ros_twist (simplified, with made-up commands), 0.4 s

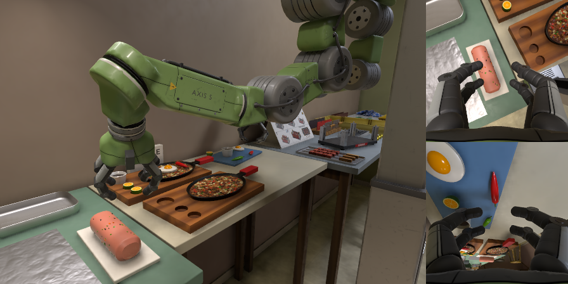R 512 -205 76, -15 34 -93, -92 -39 0, 44, tips 18 -30 131, 18 30 131, -18 30 130, -18 -30 131. L 285 552 150, 45 -21 -86, -43 -90 0, 49, tips 18 33 147, 18 -33 147, -18 -33 147, -18 33 146. Base. Camera -191 801 365, 67 -70 -23, -72 -69 1

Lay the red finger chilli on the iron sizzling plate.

right_twist: {linear: {x: 0.002, y: 0.004, z: -0.032}, angular: {x: 0.00, y: 0.00, z: 0.00}}
right_gripper: {position: 0.035}
right_thumb: {thumb_x: 0.000, thumb_y: 0.015, thumb_z: 0.000}
right_index: {index_x: 0.000, index_y: -0.014, index_z: 0.000}
right_middle: {middle_x: 0.000, middle_y: -0.011, middle_z: 0.003}
right_ring: {ring_x: 0.000, ring_y: 0.015, ring_z: 0.000}
left_twist: {linear: {x: 0.000, y: 0.000, z: 0.000}, angular: {x: 0.00, y: 0.00, z: 0.00}}
left_gripper: {position: 0.049}
left_thumb: {thumb_x: 0.000, thumb_y: 0.000, thumb_z: 0.000}
left_index: {index_x: 0.000, index_y: 0.000, index_z: 0.000}
left_middle: {middle_x: 0.000, middle_y: 0.000, middle_z: 0.000}
left_ring: {ring_x: 0.000, ring_y: 0.000, ring_z: 0.000}
cmd_vel: {linear: {x: 0.000, y: 0.000}, angular: {z: 0.000}}
